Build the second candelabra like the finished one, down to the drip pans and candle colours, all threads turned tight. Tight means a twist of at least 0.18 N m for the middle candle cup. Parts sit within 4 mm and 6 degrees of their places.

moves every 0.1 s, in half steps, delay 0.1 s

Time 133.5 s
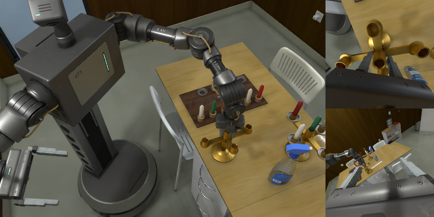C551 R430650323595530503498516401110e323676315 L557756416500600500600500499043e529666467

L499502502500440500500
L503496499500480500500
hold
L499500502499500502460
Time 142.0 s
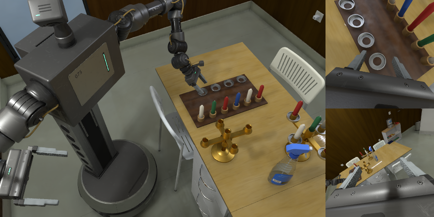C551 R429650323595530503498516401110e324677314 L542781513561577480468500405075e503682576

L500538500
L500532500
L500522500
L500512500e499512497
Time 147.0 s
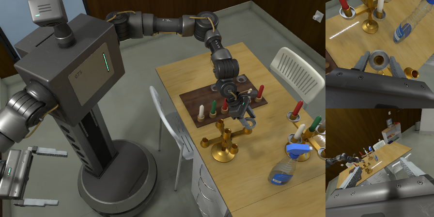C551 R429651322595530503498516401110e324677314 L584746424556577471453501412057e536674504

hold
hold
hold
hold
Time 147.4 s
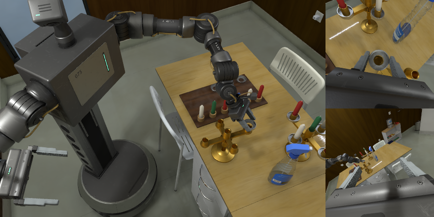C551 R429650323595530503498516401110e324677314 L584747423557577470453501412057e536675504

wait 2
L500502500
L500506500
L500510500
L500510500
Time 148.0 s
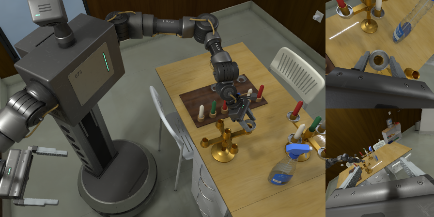C551 R429650323595530503498516401110e324677314 L584748423557577470453501412057e536675503

L500512500
L500512500
hold
hold
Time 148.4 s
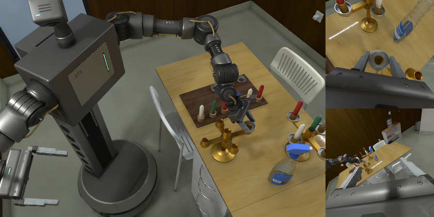C551 R429650323595530503498516401110e324677314 L584750423557577470453501412057e536677503

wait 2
L500510500
L502522501
L500526500
L499524502
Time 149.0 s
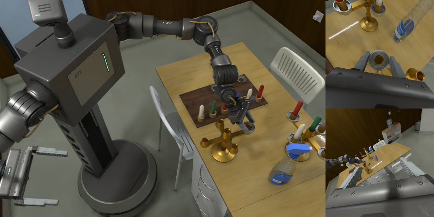C551 R429650323595530503498516401110e324677314 L584753423557577470453501412057e536678503

L499518502
L500510500500500500513
L500504500
hold
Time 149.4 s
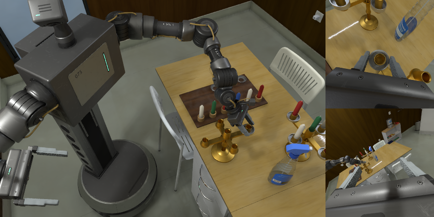C551 R429650323595530503498516401110e324677314 L584756423557577470453501412057e536680503

L500502500
hold
hold
hold
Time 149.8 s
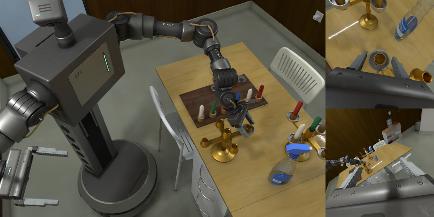C551 R430650323595530503498516401110e324677314 L584757423557577470453501412070e536681503

L498472504
L498444510
L493436536500494500500
L485448563500490500505e502460551
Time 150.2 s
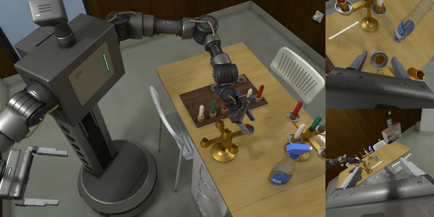C551 R430651323595530503498516401110e324677314 L584749425557577471453501412070e536678504

L482468586500486500500e499474567
L479486602500486500500e492488582
L478496609500486500500e486492586
L478500609500484500500
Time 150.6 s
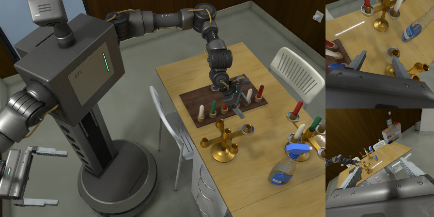C551 R429650323595530503498516401110e324677314 L579743444560577476462501408075e536672518

L477504606500484500500
L476508605500484500500
L476514603500486500500
L478522604502486501500
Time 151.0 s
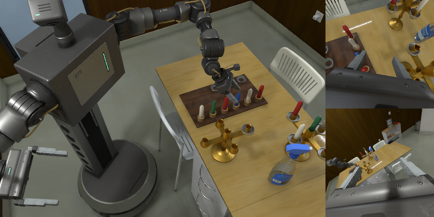C551 R429651323595530503498516401110e324677314 L574744467562576483473501404075e531672536

L477528601501484503500
L477532601499484502500
L477538601500486500500
L479540598500486500500
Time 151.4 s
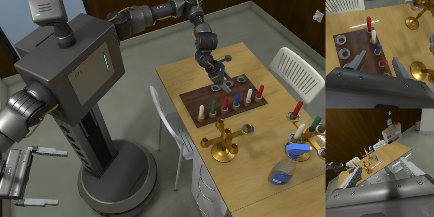C551 R430651323595530503498516401110e324677314 L570750489563577490484500401075e523674553

L477542597500484500500
L479544593500486500500
L481552588500486500500
L482562582500486500500
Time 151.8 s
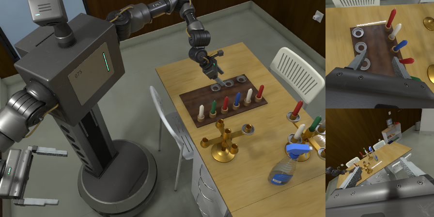C551 R429650323595530503498516401110e324677314 L565760510564577497494500400075e512676568

L485570559500488500500
L491572535500492500500
L497566516e510520487
L498556505
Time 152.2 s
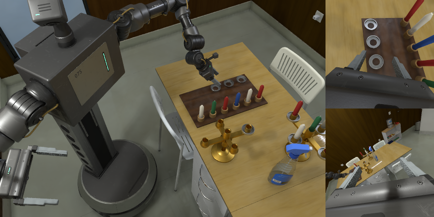C551 R429650323595530503498516401110e324677314 L562775521564577502503501400075e507680573

L500530500
L498512499
hold
hold
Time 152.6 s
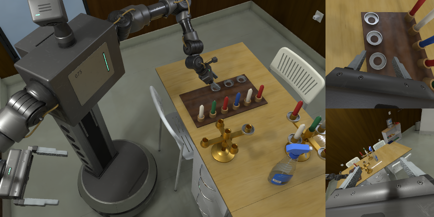C551 R429650323595530503498516401110e324677314 L562781521564577502502501400075e509682570

hold
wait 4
L500516500
L500534500
L500538500
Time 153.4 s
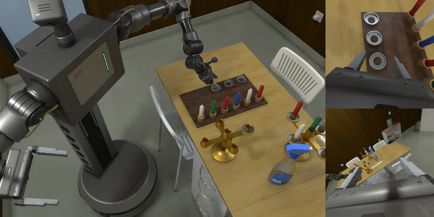C551 R429650323595530503498516401110e324677314 L562782521564577502502500400075e509683570

L500532500498500499500
L499522502
L498514499
L500506500
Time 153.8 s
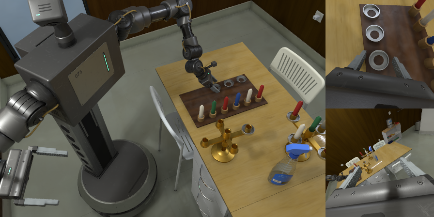C551 R430650323595530503498516401110e324677314 L562789521564577501502500400075e511687567

hold
hold
L500500500500500500460
L500500500500500500460
L500500500500500500460
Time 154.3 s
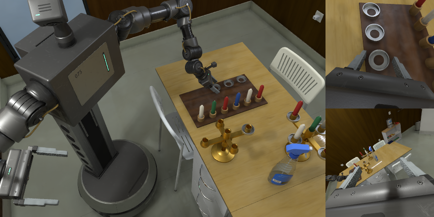C551 R430650323595530503498516401110e324677314 L562790521564577501502500400075e511687567

L500500500500500500460
L500500500500500500490
L500500500500500500490
L500500500500500500490
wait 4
L500470496
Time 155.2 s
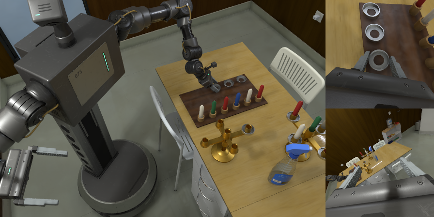C551 R429650323595530503498516401110e324677314 L562790521564577501502500400057e511687567

L499442488500502500500
L501428468500508500500
L503426444500514500500
L502426426500518500500
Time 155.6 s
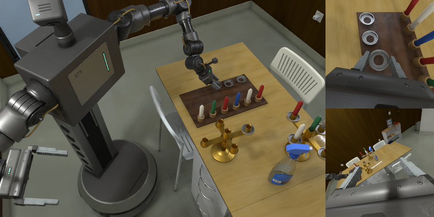C551 R429650323595530503498516401110e324677314 L562778516564577499498500400057e509683570

L503430418502520501500
L503434414502520501500e535482465
L503434414500520500500e538476458
L503432414500520500500e539476456
